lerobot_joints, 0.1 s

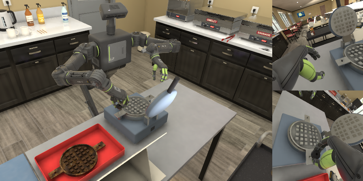R joints 82 56 -63 79 105 -81 -40, 536 -297 189, 0 0 -100, 46 89 0, 23, tips 15 29 124, 24 67 125, 7 66 125, -10 43 56, -22 42 51. L joints 84 42 -76 129 40 -81 98, 483 56 208, 29 -37 -88, -96 -12 -26, 48, tips 15 -16 124, 24 -78 125, 7 -79 126, -10 -40 66, -21 -39 59. Torso joints 354. Base. Camera 1234 -796 877, -62 55 -56, 64 77 4
{"right_j1.pos": 81.6, "right_j2.pos": 56.1, "right_j3.pos": -62.5, "right_j4.pos": 78.9, "right_j5.pos": 105.3, "right_j6.pos": -80.8, "right_j7.pos": -40.2, "right_grip.pos": 24, "right_thumb_x.pos": 15.2, "right_thumb_y.pos": 28.6, "right_thumb_z.pos": 124.0, "right_index_x.pos": 24.3, "right_index_y.pos": 67.0, "right_index_z.pos": 125.5, "right_middle_x.pos": 6.6, "right_middle_y.pos": 66.2, "right_middle_z.pos": 124.8, "right_ring_x.pos": -10.0, "right_ring_y.pos": 43.2, "right_ring_z.pos": 55.9, "right_little_x.pos": -21.8, "right_little_y.pos": 41.8, "right_little_z.pos": 51.2, "left_j1.pos": 84.2, "left_j2.pos": 41.8, "left_j3.pos": -75.8, "left_j4.pos": 129.1, "left_j5.pos": 39.5, "left_j6.pos": -80.9, "left_j7.pos": 98.2, "left_grip.pos": 50, "left_thumb_x.pos": 14.7, "left_thumb_y.pos": -15.7, "left_thumb_z.pos": 124.2, "left_index_x.pos": 23.7, "left_index_y.pos": -78.1, "left_index_z.pos": 125.4, "left_middle_x.pos": 6.7, "left_middle_y.pos": -78.8, "left_middle_z.pos": 125.5, "left_ring_x.pos": -10.1, "left_ring_y.pos": -40.1, "left_ring_z.pos": 66.0, "left_little_x.pos": -21.1, "left_little_y.pos": -39.4, "left_little_z.pos": 59.3, "t1.pos": 354.0, "forward.pos": 0.0, "left.pos": 0.0, "turn_left.pos": 0.0}

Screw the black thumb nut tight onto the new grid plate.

{"right_j1.pos": 80.7, "right_j2.pos": 55.2, "right_j3.pos": -62.4, "right_j4.pos": 77.1, "right_j5.pos": 105.5, "right_j6.pos": -81.1, "right_j7.pos": -43.7, "right_grip.pos": 9, "right_thumb_x.pos": 17.0, "right_thumb_y.pos": 44.3, "right_thumb_z.pos": 119.6, "right_index_x.pos": 22.8, "right_index_y.pos": 57.6, "right_index_z.pos": 123.0, "right_middle_x.pos": 6.4, "right_middle_y.pos": 59.7, "right_middle_z.pos": 122.6, "right_ring_x.pos": -10.2, "right_ring_y.pos": 43.5, "right_ring_z.pos": 55.7, "right_little_x.pos": -21.4, "right_little_y.pos": 41.8, "right_little_z.pos": 51.2, "left_j1.pos": 84.3, "left_j2.pos": 41.9, "left_j3.pos": -75.7, "left_j4.pos": 129.3, "left_j5.pos": 39.5, "left_j6.pos": -81.0, "left_j7.pos": 98.3, "left_grip.pos": 50, "left_thumb_x.pos": 14.8, "left_thumb_y.pos": -15.6, "left_thumb_z.pos": 124.2, "left_index_x.pos": 23.6, "left_index_y.pos": -77.4, "left_index_z.pos": 125.3, "left_middle_x.pos": 6.7, "left_middle_y.pos": -79.0, "left_middle_z.pos": 125.5, "left_ring_x.pos": -10.1, "left_ring_y.pos": -40.1, "left_ring_z.pos": 65.7, "left_little_x.pos": -20.8, "left_little_y.pos": -39.5, "left_little_z.pos": 59.3, "t1.pos": 354.0, "forward.pos": 0.0, "left.pos": 0.0, "turn_left.pos": 0.0}
